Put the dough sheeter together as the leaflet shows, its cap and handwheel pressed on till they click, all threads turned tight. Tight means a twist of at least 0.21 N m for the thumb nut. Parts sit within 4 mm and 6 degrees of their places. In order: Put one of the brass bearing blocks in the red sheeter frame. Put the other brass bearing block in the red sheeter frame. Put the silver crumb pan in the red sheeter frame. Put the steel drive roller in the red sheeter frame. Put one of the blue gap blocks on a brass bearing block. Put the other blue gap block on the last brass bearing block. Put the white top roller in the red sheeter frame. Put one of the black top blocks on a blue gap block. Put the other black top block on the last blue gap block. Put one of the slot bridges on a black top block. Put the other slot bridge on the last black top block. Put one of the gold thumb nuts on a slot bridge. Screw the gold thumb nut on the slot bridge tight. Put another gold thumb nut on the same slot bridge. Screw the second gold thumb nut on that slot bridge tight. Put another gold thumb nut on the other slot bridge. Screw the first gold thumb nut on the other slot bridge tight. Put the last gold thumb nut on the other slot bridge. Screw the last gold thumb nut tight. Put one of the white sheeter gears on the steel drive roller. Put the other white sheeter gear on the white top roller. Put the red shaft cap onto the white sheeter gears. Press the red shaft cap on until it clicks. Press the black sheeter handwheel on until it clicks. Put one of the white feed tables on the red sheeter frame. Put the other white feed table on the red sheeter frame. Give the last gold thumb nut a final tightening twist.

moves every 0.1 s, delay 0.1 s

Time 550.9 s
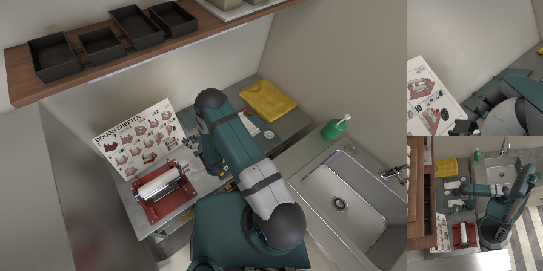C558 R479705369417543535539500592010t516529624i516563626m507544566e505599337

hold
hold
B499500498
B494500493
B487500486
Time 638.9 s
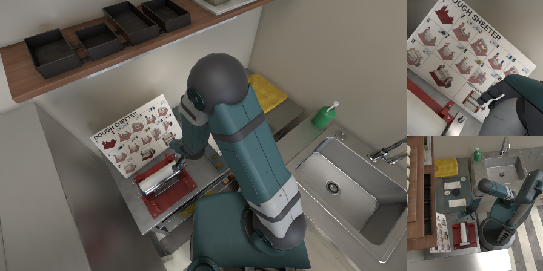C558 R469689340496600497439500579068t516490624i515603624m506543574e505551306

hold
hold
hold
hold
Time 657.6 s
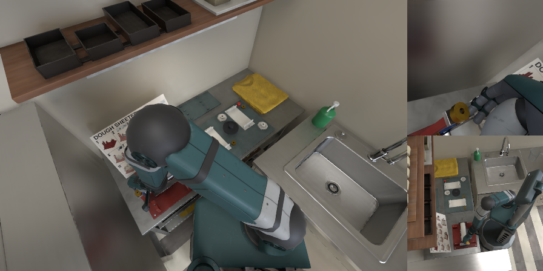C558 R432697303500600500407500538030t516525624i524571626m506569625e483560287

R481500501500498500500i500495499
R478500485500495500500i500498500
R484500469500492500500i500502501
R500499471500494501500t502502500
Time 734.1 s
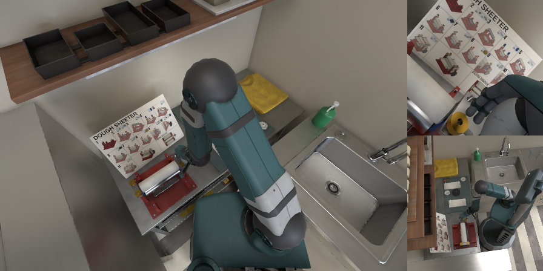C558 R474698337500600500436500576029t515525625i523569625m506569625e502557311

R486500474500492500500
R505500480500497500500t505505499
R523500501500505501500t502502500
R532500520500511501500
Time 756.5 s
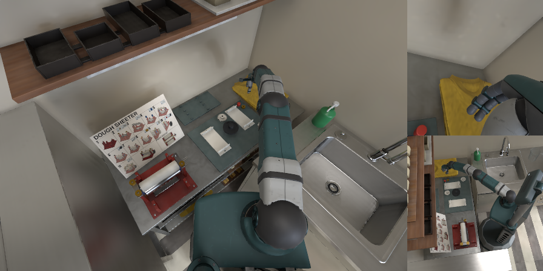C558 R570695457500600500515500599038t515521624i524573625m507573625e557612347

R500510500e500510500
R500518500e499517500
R500522500e500521500
R500523500e500521500
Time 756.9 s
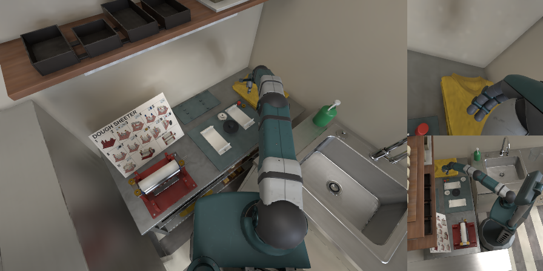C558 R570696457500600500515500599038t515521624i524573625m507573625e556613347

R500518500e500518500
R500513500e499515500
R500515500e500516500
R500518500e500518500
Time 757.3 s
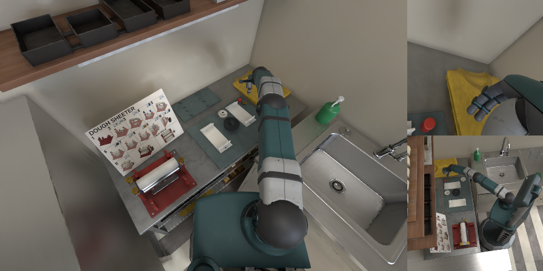C558 R570697457500600500515500599038t515521624i524573625m507573625e556613346

R500519500e500518500
R500517500e500517500
R500515500e500516500
R500515500e499515499
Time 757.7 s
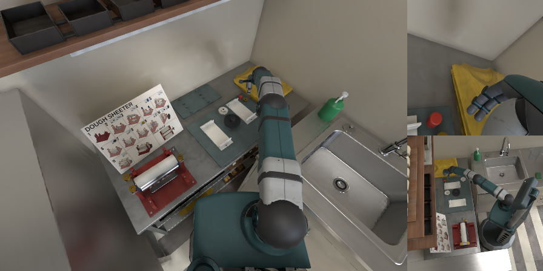C558 R570697457500600500515500599038t515521624i524573625m507573625e556613346

R500515500e500515500
R500515500e500515500
R500511500e500512499
Re500505499
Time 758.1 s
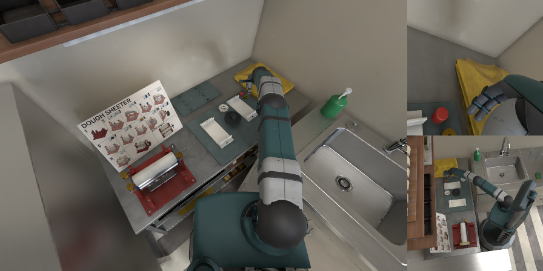C558 R570697457500600500515500599038t515521624i524573625m507573625e556613346

Re500501499
hold
hold
hold
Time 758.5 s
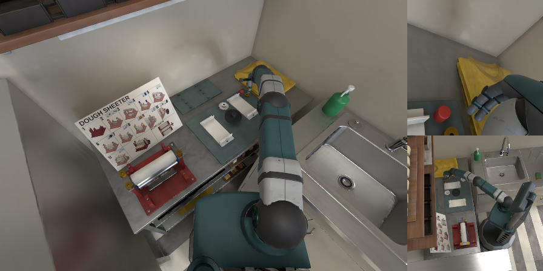C558 R570695457500600500515500599038t515521624i524573625m507573625e556611346

R500513500
R500524500
R500527500
R500522500
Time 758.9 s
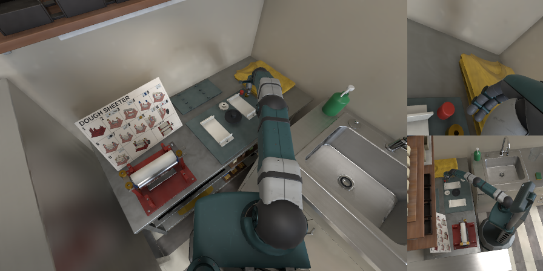C558 R570700457500600500515500599038t515521624i524573625m507573625e556617347

R500517499501500500500
R500511500
R500506500
hold
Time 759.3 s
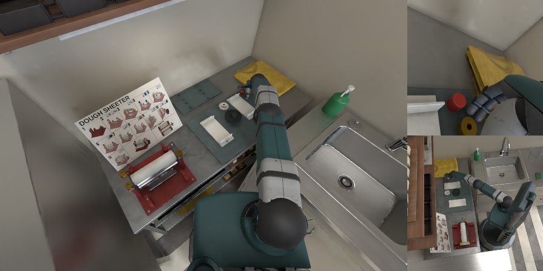C558 R570707457500600500515500599038t515521624i524573625m507573625e556625346

R500500500
Rt500505500i500497500m500496500
hold
Ri500497500m500496500
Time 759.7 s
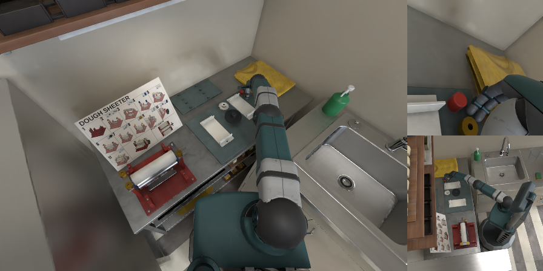C558 R570708457500600501515500599036t515522624i524572625m507572625e556626346

Rt500504500i500497500m500496500
Ri500497500m500496500
Rt500504500i500497500m500496500
Rt500504500i500497500m500496500
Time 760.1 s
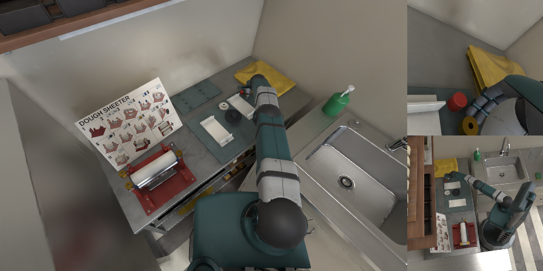C558 R570708457500600500515500599026t515527624i524568625m507567625e556626346

Rt500499500i500497500m500499500
Ri500499500m500501500
Rt500504499m500499500
Rt501509498i499498499m500496499
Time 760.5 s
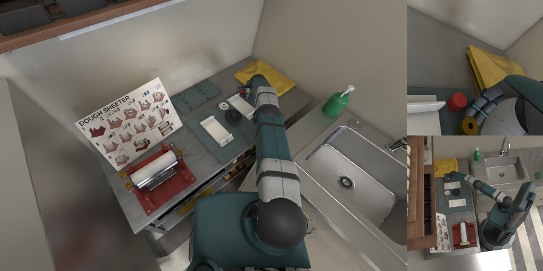C558 R570708457500600501515499599024t515527624i524565625m507565625e556625346

Rt501507499i500499500m500497499
Ri500498500m500497499
Rt500506499
Rt500507499i499496499m500496499
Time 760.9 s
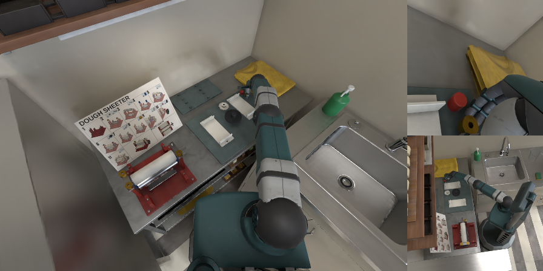C558 R570708457500600501515499599022t516529624i524566625m507565625e556626346

hold
Rt500508498i499496499m499495499
R500499500
R500492500i500496499
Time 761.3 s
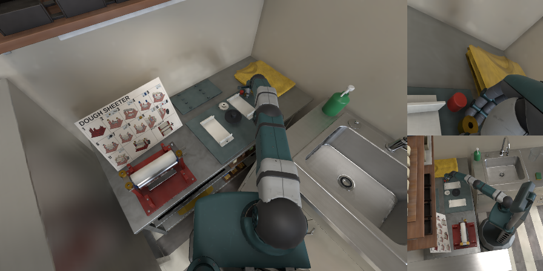C558 R570708457500600501515499599021t515529625i523566625m506564625e556625346

R498484499
R484477492501498500500t500509498i500495499
R467476483500495500500m500495498
R456478477500494500500
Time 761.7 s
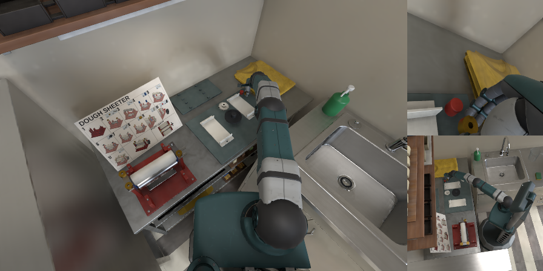C558 R567702456500600501514499599021t515529624i524565625m506564626e555614346

R452485475500493500500t500510498
R451488475499493500500t500510497
R451489475499493500500
R451488474499492500500
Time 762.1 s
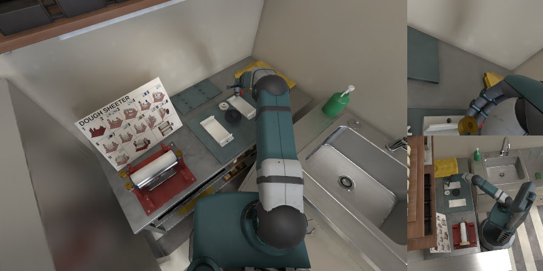C558 R547694446500600502504498600020t515529625i524565625m506564625e547591344

R451488474499492500500
R452488473499492500500
R452487471499492500500
R454487468499492500500
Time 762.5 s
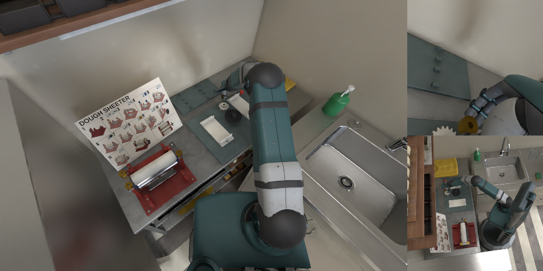C558 R527689434500600501492499600020t515529624i524565625m506564625e538579339

R456487466499492500500
R458487465500492500500
R459487463500492501500
R461486461499492500500
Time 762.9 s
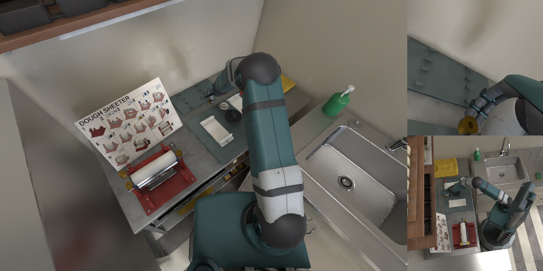C558 R508684420500600501480499598020t515529624i524565625m506564625e529567332

R462486460499492500500
R463486459499492500500
R465486458499491500500
R467486456499491500500
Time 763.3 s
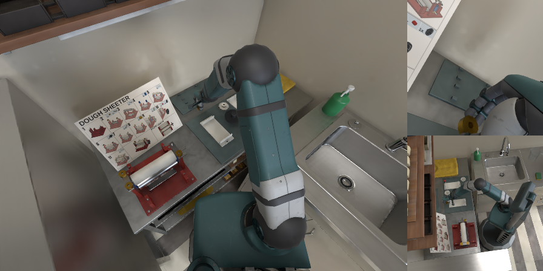C558 R492678403500600501468499595020t515529624i524565625m506564625e523558323

R468486454500491500500
R471485453500491500500
R474485452499491500500
R476484451499491500500
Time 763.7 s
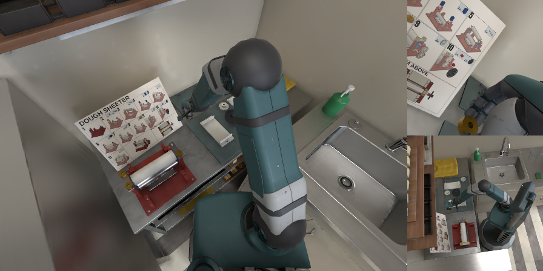C558 R480671383500600501455499589020t515529624i524565625m506564625e519549311

R478484450499491500500
R479485449499490500500
R480486449499490500500
R481492453499491500500
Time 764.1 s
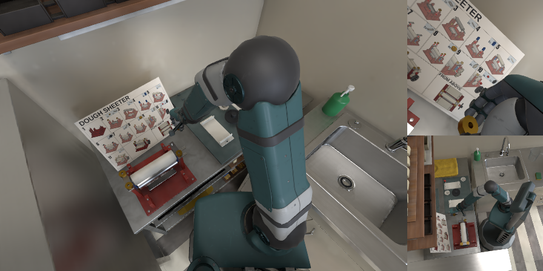C558 R471665362500600501443499582020t515529624i524565625m506564625e519541298

R484498460499492500500
R489500476500495500500
hold
hold
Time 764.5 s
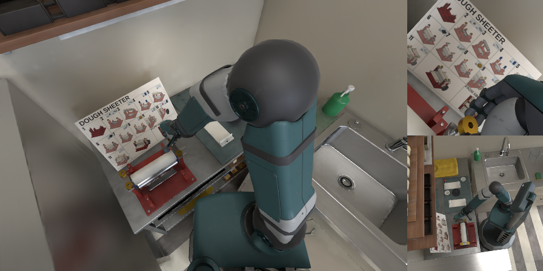C558 R465663346500600501434499575020t515529624i524565625m506564625e519537290

R499500499499500500500
hold
R500500500
R500501501
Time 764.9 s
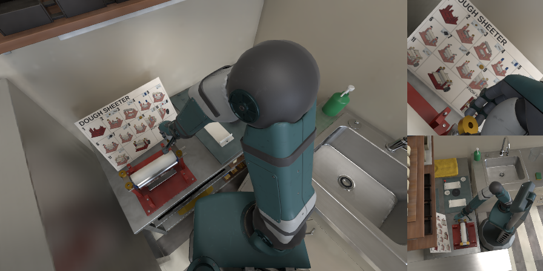C558 R464663345500600500434500575020t515529624i524565625m506564625e519537289

R501506500501501501500
R502511500501501502500
R502511500
R501507500t499509498i499494499
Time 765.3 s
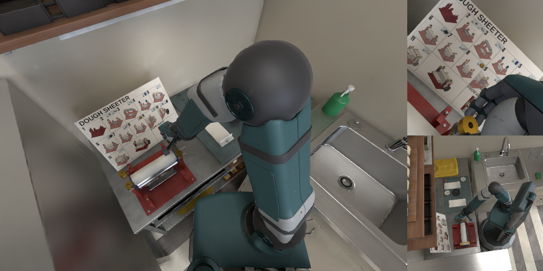C558 R464665346498600501434498575020t515529624i524565625m506564625e518538291

R501503500
hold
hold
R500501500
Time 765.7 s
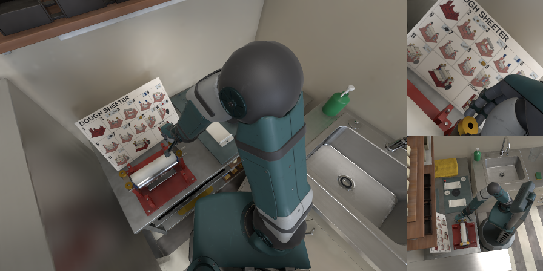C558 R465667346498600501434498576020t514529624i524565626m506564625e517539292

R500503500
R500503500
R500503500t501508498i499497498m500496498
R501502500t500502500i500499500m500499500
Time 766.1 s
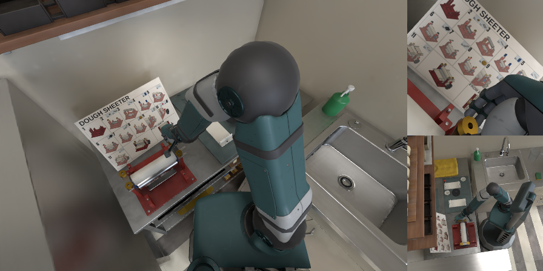C558 R465668345498600501434498575020t514529624i524564626m506564625e516540293

Rt500499500i500501500m500501500
Rt500496500i500503500m500503500
Rt500495500i500505500m500505500
Rt501495500i500505500m500506500
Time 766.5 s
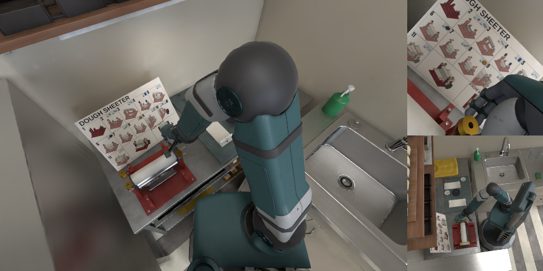C558 R465669346498600501434498575024t513527624i524566625m506565625e516540293

Rt501497500i500503500m500504500
Rt501499500
Rt501501500i500499500m500499500
R499499501499500499500
